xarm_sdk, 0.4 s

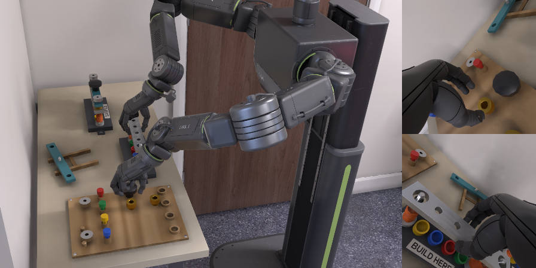R 492 -91 98, 0 0 -100, 100 0 0, 26, tips 13 21 104, 20 59 105, 5 59 105, -8 34 48, -18 34 44. L 543 137 59, 0 0 -100, -99 16 0, 35, tips 12 -15 104, 20 -63 105, 5 -63 105, -8 -33 56, -18 -33 50. Base. Camera 666 1125 856, -25 -81 -53, -96 27 4
right.set_servo_cartesian([491.6, -91.2, 98.2, -179.8, 0.2, 89.9])
right.set_gripper_position(278)
right.move_thumb(12.9, 20.5, 104.2)
right.move_index(19.5, 59.5, 105.2)
right.move_middle(4.7, 59.4, 104.6)
right.move_ring(-8.2, 34.4, 47.8)
right.move_little(-18.0, 33.6, 43.6)
left.set_servo_cartesian([543.1, 137.2, 58.9, -179.7, 0.0, -99.2])
left.set_gripper_position(370)
left.move_thumb(12.4, -15.4, 104.5)
left.move_index(19.6, -63.5, 105.2)
left.move_middle(5.2, -62.8, 105.2)
left.move_ring(-8.2, -33.4, 55.5)
left.move_little(-18.0, -32.9, 50.3)
base.move(0.0, 0.0, 0.0)

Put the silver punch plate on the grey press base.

right.set_servo_cartesian([491.3, -91.2, 69.9, -179.8, 0.2, 90.0])
right.set_gripper_position(124)
right.move_thumb(15.0, 45.4, 95.1)
right.move_index(17.9, 45.7, 101.1)
right.move_middle(4.4, 46.8, 99.8)
right.move_ring(-8.2, 34.5, 47.5)
right.move_little(-17.7, 33.6, 43.6)
left.set_gripper_position(374)
left.move_thumb(12.1, -15.0, 104.5)
left.move_index(19.5, -63.4, 105.3)
left.move_middle(5.2, -62.5, 105.1)
left.move_ring(-8.3, -33.9, 55.3)
left.move_little(-18.0, -32.9, 49.7)
base.move(0.0, 0.1, 0.0)
